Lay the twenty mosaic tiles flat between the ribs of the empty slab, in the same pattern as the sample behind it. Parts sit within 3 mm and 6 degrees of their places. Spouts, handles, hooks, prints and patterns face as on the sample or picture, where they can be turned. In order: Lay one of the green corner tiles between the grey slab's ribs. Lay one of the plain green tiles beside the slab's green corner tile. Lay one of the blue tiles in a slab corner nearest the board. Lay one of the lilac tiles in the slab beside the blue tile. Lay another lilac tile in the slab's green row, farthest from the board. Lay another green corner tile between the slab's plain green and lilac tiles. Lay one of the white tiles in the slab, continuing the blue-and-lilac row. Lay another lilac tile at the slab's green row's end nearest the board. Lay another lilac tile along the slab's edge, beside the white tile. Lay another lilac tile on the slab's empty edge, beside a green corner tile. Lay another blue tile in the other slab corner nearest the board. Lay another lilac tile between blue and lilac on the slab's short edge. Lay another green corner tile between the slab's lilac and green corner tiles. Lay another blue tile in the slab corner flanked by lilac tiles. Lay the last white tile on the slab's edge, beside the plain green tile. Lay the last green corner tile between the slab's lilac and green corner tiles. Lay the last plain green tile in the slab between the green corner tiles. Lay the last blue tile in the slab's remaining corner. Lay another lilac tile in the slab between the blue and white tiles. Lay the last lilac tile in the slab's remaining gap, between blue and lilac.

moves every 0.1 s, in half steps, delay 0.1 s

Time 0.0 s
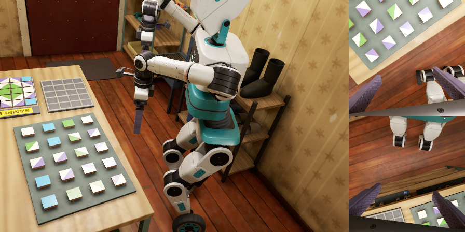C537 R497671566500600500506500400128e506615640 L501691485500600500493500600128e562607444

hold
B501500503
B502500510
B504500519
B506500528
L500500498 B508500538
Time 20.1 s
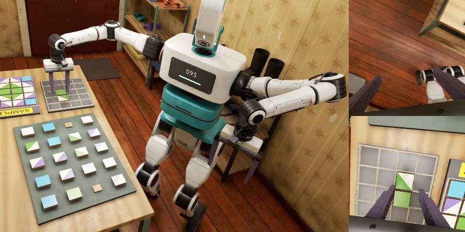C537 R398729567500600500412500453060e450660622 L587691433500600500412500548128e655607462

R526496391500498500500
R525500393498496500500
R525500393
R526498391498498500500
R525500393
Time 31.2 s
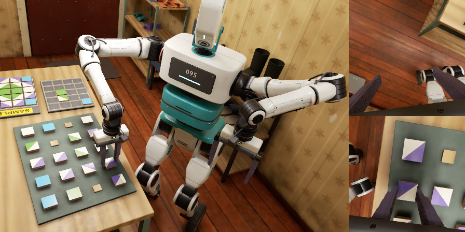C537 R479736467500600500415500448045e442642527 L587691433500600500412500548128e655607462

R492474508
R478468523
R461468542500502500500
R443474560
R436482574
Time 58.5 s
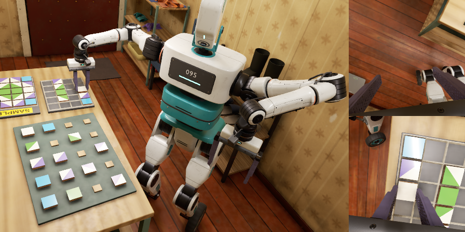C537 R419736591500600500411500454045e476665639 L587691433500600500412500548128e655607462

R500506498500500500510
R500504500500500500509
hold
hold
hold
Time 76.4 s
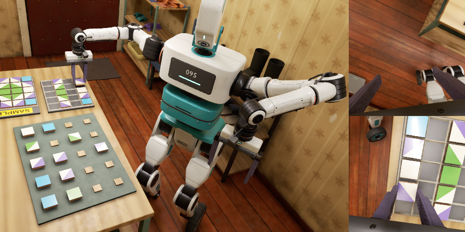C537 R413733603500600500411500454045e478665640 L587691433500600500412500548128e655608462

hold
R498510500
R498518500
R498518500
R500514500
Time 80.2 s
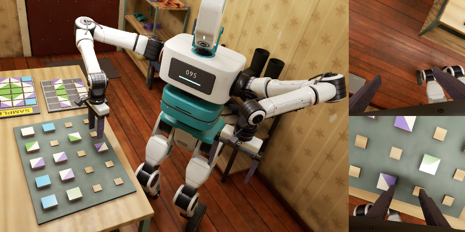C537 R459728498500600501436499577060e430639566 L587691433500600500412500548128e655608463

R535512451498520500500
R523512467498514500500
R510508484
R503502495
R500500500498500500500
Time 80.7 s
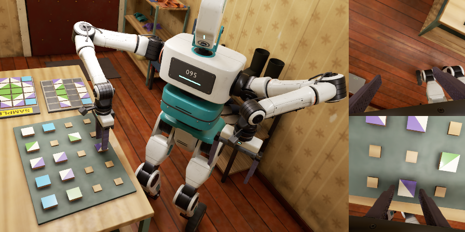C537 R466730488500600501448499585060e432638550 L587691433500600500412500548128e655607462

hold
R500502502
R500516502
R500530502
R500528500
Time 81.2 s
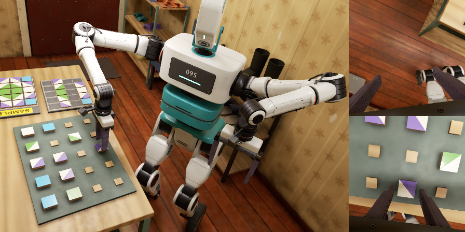C537 R466733488500600500448500585060e432639550 L587691433500600500412500548128e655607462

R498518500
R500510500
hold
hold
R500498500500500500460
R500498500500500500460
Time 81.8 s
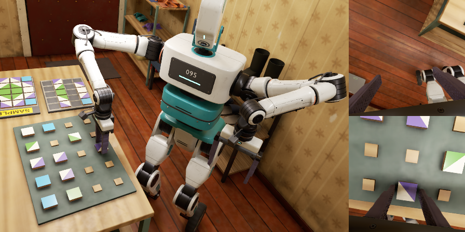C537 R466736488500600500448500585060e432641549 L587691433500600500412500548128e655607462

R500500500500500500460
hold
R500500500500500500490
R500500500500500500490
R500498502500500500490
R497488503
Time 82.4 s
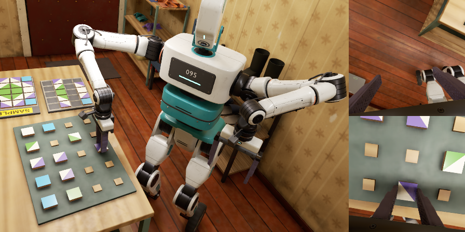C537 R466736488500600500448500585045e432641549 L587691433500600500412500548128e655607462

R492474508
R477468525
R460468545
R441474563500502500500
R429482575e494506606
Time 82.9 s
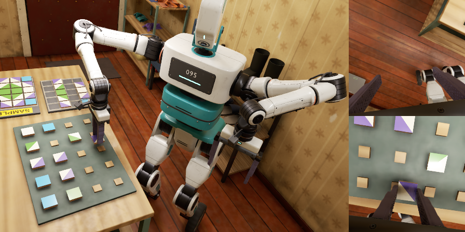C537 R459729496500600499448500585045e430640559 L587691433500600500412500548128e655607462

R426492580502502500500e501512610
R426496580502502500500
R425500582
R425500582502502500500
R425500582
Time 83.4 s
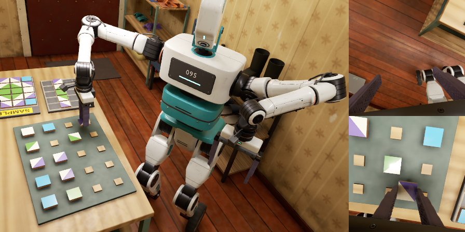C537 R439727518501600500450501586045e431645589 L587691433500600500412500548128e655608463

R425500582
R423500582501502502500
R424500580
R426500580502502500500
R425500582e531526541
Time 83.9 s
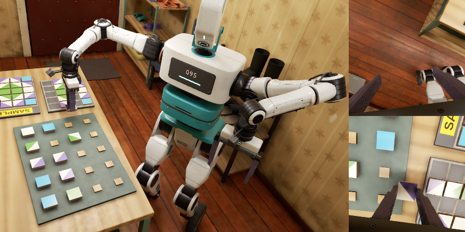C537 R418727540500600500451500587045e441655610 L587691433500600500412500548128e655608463

R424500580500502502500
R424500578500502502500
R425500582502502500500
R425500582e508510508
R424504580501502502500
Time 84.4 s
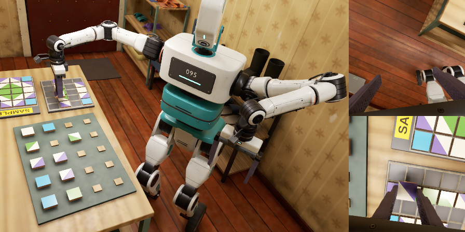C537 R398727563501600499453501588045e447659619 L587691433500600500412500548128e655607462

R426506578
R432510571
R442516559501502502500
R459520541
R475520525e490504489
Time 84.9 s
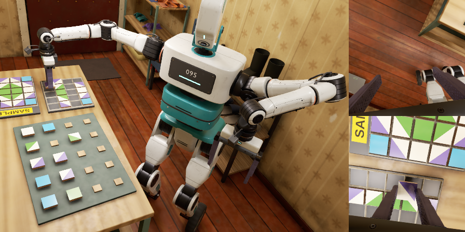C537 R380730582500600500454500589045e446659618 L587691433500600500412500548128e655607462

R487512509e497506495
hold
hold
hold
R500510500
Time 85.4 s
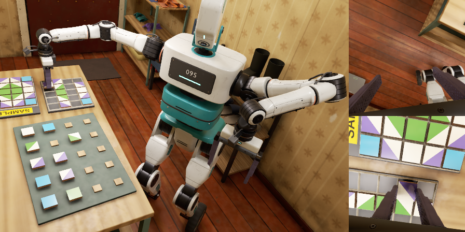C537 R378732584500600500454500589045e445659617 L587691433500600500412500548128e655607462

R502520500
R502520500
R500514500
R500510500
R500508500500500500510
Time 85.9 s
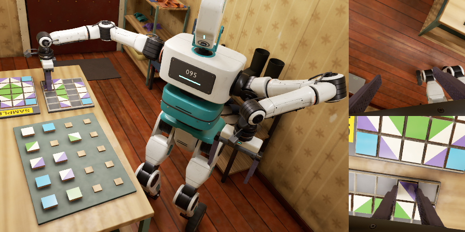C537 R378737584500600500454500589045e445659616 L587691433500600500412500548128e655607462

R500504500498500500509
hold
R500502500500500500500
hold
hold
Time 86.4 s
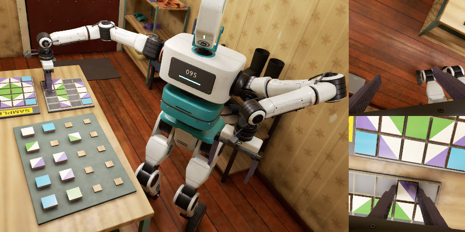C537 R378738584500600500454500589054e445659616 L587691433500600500412500548128e655607462

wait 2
R501486496
R502472490500500500506
R510464469
R518464447
R526468422500498500500
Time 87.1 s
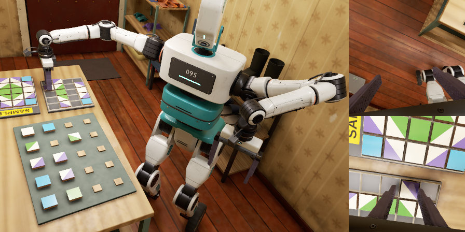C537 R379732581500600500454500589054e445658616 L587691433500600500412500548128e655607462

R534478406500496498500
R534488397
R535496395500498500500
R537498396
R536498398498496500500
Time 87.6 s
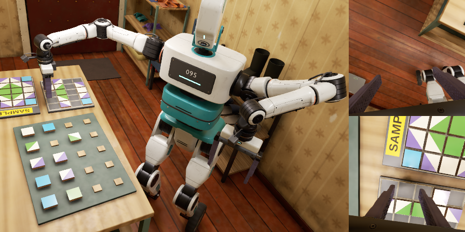C537 R387727556500600500452499588060e440654609 L587691433500600500412500548128e655607462

R535500395
R535500395
R535502395500496500500e476470426
R534502397e479468422
R530504408498498500500e484474426
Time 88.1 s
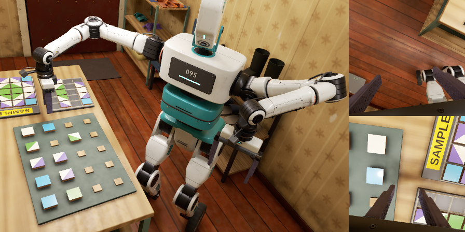C537 R397727527500600501449499586060e432647592 L587691433500600500412500548128e654607462

R526508422498498500500
R519512443
R514512462
R506508483
R501502494
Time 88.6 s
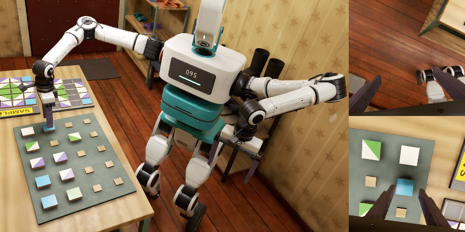C537 R404730508500600500448500586060e429643576 L587691433500600500412500548128e655607462

hold
hold
R500516500500498500500
R500532500
R500530502
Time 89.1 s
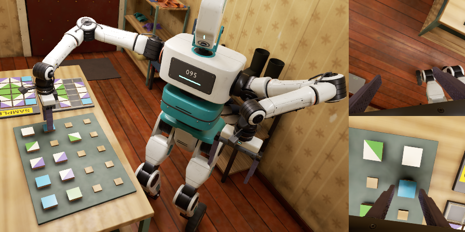C537 R404734507500600500448500585060e429643575 L587691433500600500412500548128e655607462

R500518502
R500508500
hold
hold
R500500500500500500460
R500500500500500500460
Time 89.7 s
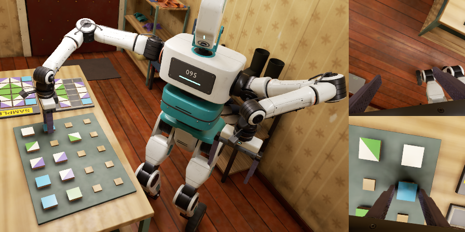C537 R404736507500600500448500585060e429644574 L587691433500600500412500548128e655607462

R500500500500500500460
R500500500500500500460
R500500500500500500490
R500500500500500500490
R500498502500500500490
R499488504
R498474510
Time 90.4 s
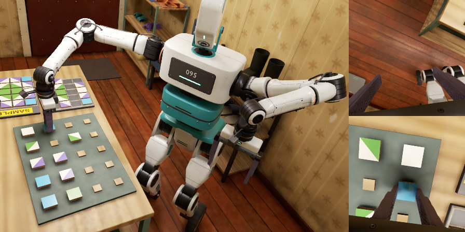C537 R404736508500600500448500585045e429644575 L587691433500600500412500548128e655607462

R495466530500502500500
R491466553
R484474579500504498500
R480482596500506498500
R480494602500506500500
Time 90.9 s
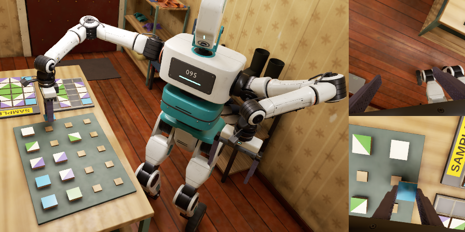C537 R402728519500600500449500586045e431645587 L587691433500600500412500548128e655607462

R482504603502504500500
R483510591502504500500
R485516577502504500500
R490522555
R494522532500502500500
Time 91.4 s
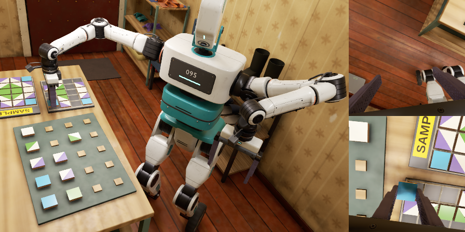C537 R397729545500600500453500588045e438653607 L587691433500600500412500548128e655608462

R497514514
hold
hold
hold
R500510500
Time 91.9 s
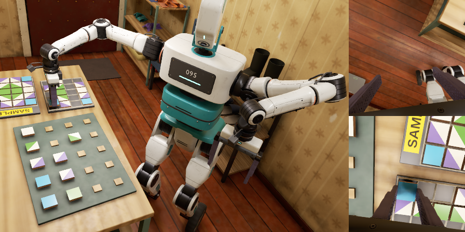C537 R396732549500600500454500589045e440654609 L587691433500600500412500548128e655607462

R500520500
R500520500
R500514498
R500510500
R500508500500500500510
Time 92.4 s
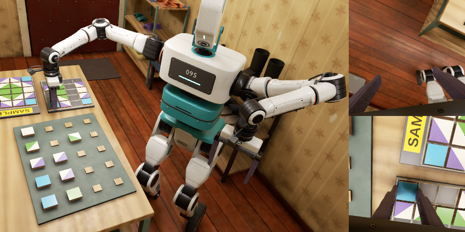C537 R396737549500600500454500589045e439654609 L587691433500600500412500548128e655607462

R500504500500500500509
hold
hold
hold
hold
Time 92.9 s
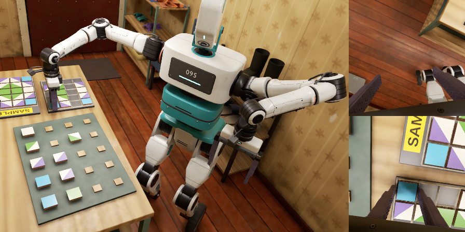C537 R396737549500600500454500589054e439654608 L587691433500600500412500548128e655607462

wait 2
R501486496
R504472491500500500506
R511466472
R521464452
R529468427500498500500
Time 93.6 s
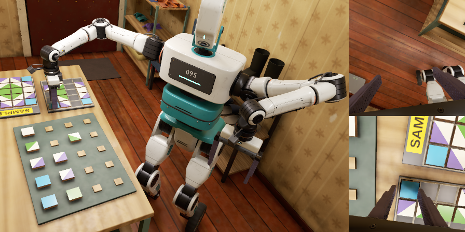C537 R397733546500600500454500589057e439653608 L587691433500600500412500548128e655607462

R535476410
R539488403500498498500
R539496403500498498500
R537498402500496500500e478474418
R540500401e482472415
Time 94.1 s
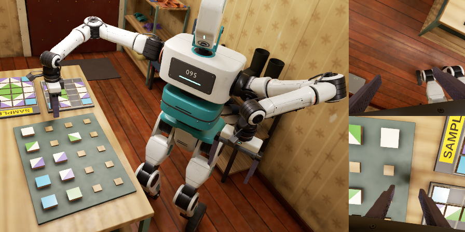C537 R408727520500600500452500588060e431646587 L587691433500600500412500548128e655607462

R540498401e488478417
R539500403498498500500e494482412
R539500403498496500500
R539500403
R539502403500498500500
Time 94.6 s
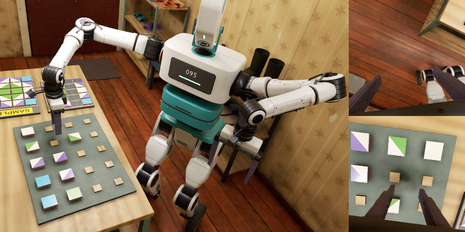C537 R417727495500600500450500587060e429641567 L587691433500600500412500548128e655607462

R539502405
R535506412498498501500
R529508425498498501500
R520510445498498500500
R513512464
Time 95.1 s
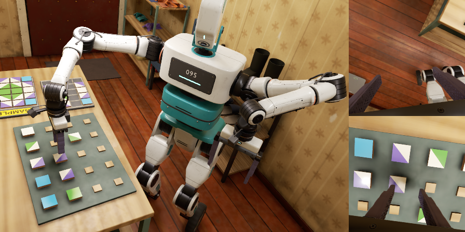C537 R427728470500600500449500586060e434642543 L587691433500600500412500548128e655607462

R506508483
R501502494
hold
R500500500
R500502500
R500516500
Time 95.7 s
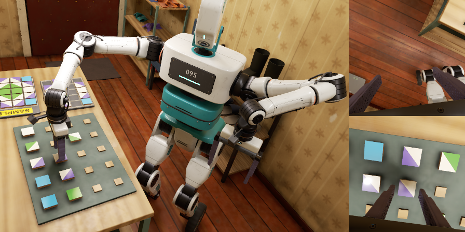C537 R429730466500600500448500586060e436643538 L587691433500600500412500548128e655607462

R500530502
R500530502
R500520500500498500500
R500508500
hold
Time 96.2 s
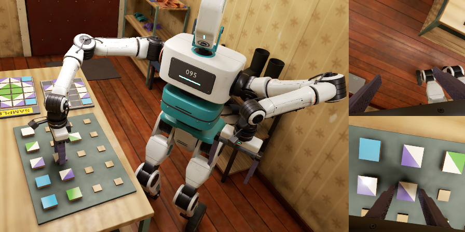C537 R429736466500600500448500585060e436646537 L587691433500600500412500548128e655607462

R500500500500500500460
R500500500500500500460
R500500500500500500460
hold
R500500500500500500460
R500500500500500500490
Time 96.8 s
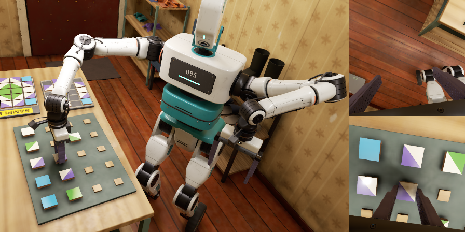C537 R429736466500600500447500585045e436646537 L587691433500600500412500548128e655607462

R500498500500500500490
R501488504500500500490
R499476510
R496470530500502500500
R493468552
R491474576e479474575
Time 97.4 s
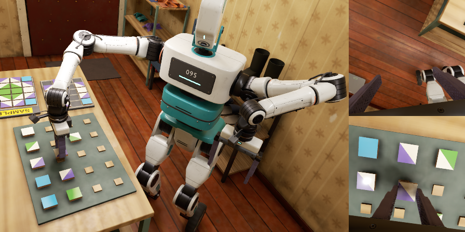C537 R429731470500600500448500585045e434644541 L587691433500600500412500548128e655607462

R491480593502502500500e479484590
R491488599e483494599
R491496601502502499500
R489500600500502498500
R489500600500502498500
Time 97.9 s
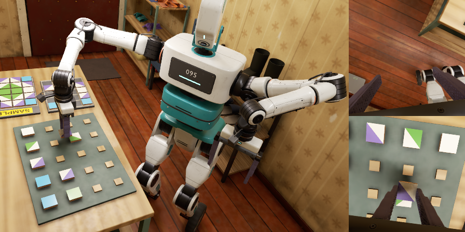C537 R426727499500600499450501586045e429642572 L587691433500600500412500548128e655607462

R491500601502502499500
R491500601502502500500
R489500598502502500500
R489500598
R489500600502502500500
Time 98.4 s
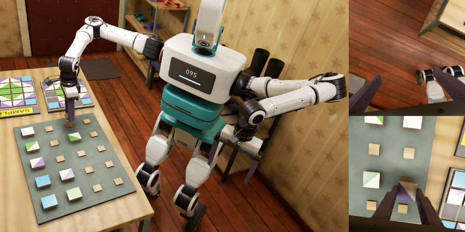C537 R423727524500600499451500587045e433648595 L587691433500600500412500548128e655607462

R489500600502504500500
R489504598e555548582
R490508596500502498500e559544575
R490514586500502498500e555534559
R491516576
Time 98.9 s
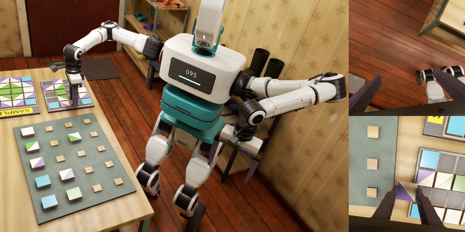C537 R420728551500600499453501588045e448660619 L587691433500600500412500548128e655608462

R495520552
R498520532
R498512514
R499504504
hold
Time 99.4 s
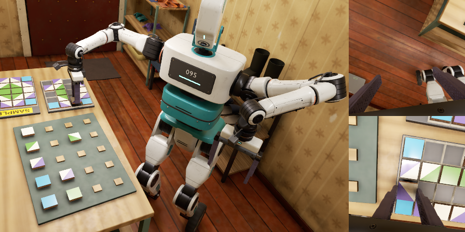C537 R419732561500600500453500588045e456663627 L587691433500600500412500548128e655607462

hold
R500510500500502500500
R500520500
R500520500
R500514498
R500510498
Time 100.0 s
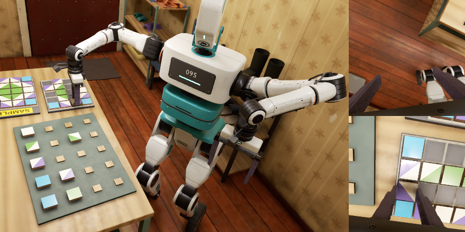C537 R419736561500600500454500589045e456663627 L587691433500600500412500548128e655607462

R500506500500500502510
R500504500500500502509
R500502500500500500500
hold
hold
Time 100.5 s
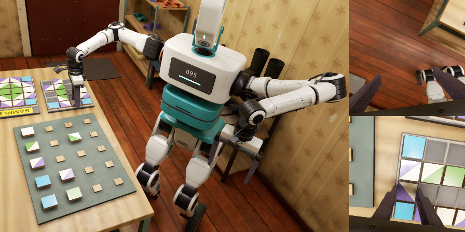C537 R419737561500600500454500589045e456662627 L587691433500600500412500548128e655607462

hold
hold
hold
R500486498e500506498
R502472492500500500506e497506495
R507466471
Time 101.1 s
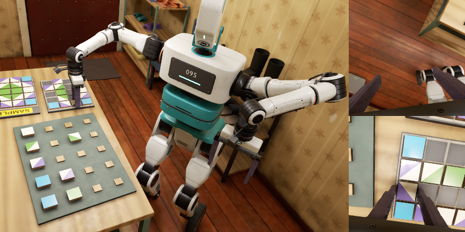C537 R419735561500600500454500589054e455663626 L587691433500600500412500548128e655607462

R511464447500498500500
R517468424
R523476409500496500500
R525488401
R526496399500498500500
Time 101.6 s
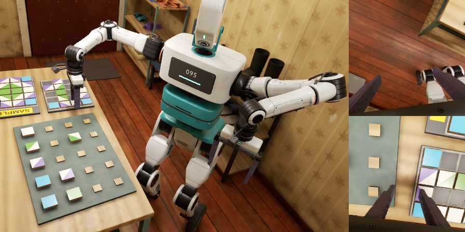C537 R423728545499600500453500588060e445658617 L587691433500600500412500548128e655607462

R524498399500496500500
R526500399
R526502399498496500500
R523502401e475462397
R521506410498498500500e483468403
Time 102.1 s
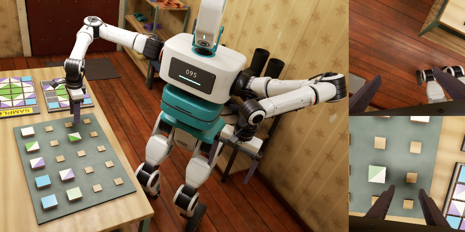C537 R430727517500600501450499586060e432646590 L587691433500600500412500548128e655607462

R518508422498498500500e492478419
R514512444
R509510463498498500500
R505506481
hold
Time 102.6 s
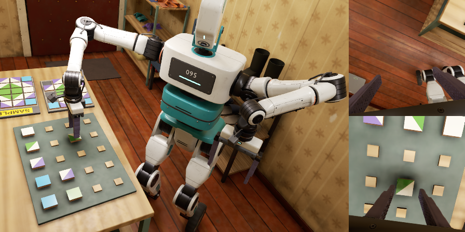C537 R435730498500600500448500586060e429641570 L587691433500600500412500548128e655607462

hold
hold
hold
R500516502
R500532502
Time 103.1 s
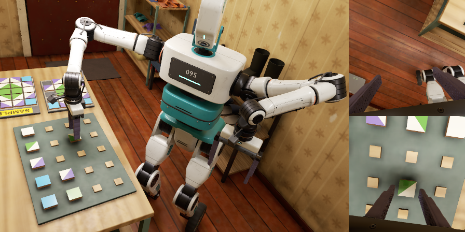C537 R435730498500600500448500585060e429641570 L587691433500600500412500548128e655607462

R500530502
R500520500
hold
hold
R500500500500500500460
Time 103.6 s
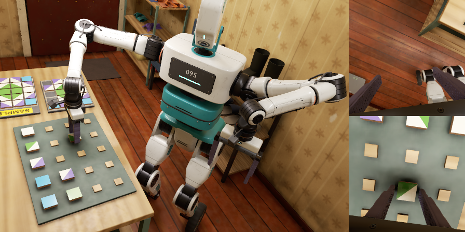C537 R435736498500600500448500586060e429643568 L587691433500600500412500548128e655607462

R500500500500500500460
R500500500500500500460
hold
R500500500500500500460
R500500502500500500490
R500498502500500500490
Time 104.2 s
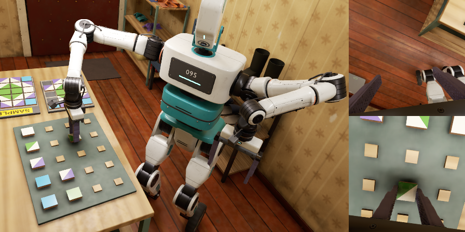C537 R435736498500600500448500586045e429643568 L587691433500600500412500548128e655607462

R499488504500500500490
R498474510
R490468531
R480468555
R473474580500502500500
